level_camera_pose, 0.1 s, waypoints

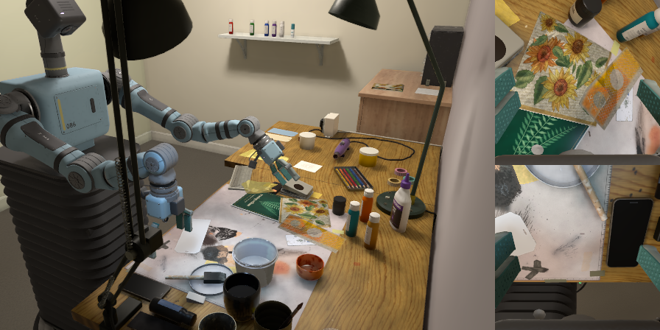R -194 577 786, 0 100 0, -45 0 -89, 120. L 153 567 1116, 63 71 -31, 14 -50 -86, 120. Camera 670, 0 42 91, 100 -1 0
R451644446500600500455500411120 L538642529563571469514450414120

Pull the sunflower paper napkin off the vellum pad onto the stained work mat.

L538643529564571470514451414110
